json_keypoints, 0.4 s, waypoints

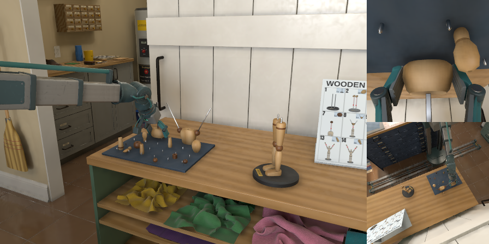R 836 -199 32, 53 0 -85, 0 100 0, 62. Base. Camera -230 -880 474, 84 45 -30, 46 -89 -2
{"arm": {"points": [772.3, -198.6, 134.0, 835.4, -239.9, 32.0, 835.8, -157.9, 32.0]}, "base": [0.0, 0.0, 0.000]}

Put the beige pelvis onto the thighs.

{"arm": {"points": [711.8, -283.1, 223.6, 760.0, -331.7, 118.6, 778.7, -262.0, 119.7]}, "base": [0.0, -0.1, 0.000]}
